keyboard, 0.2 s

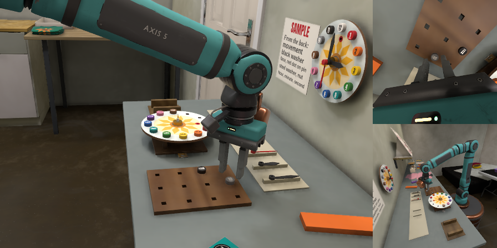R 117 376 609, 0 100 1, -84 0 55, 30. Base. Camera 414, 2 41 91, 100 -5 0

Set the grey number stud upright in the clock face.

> a1 f7
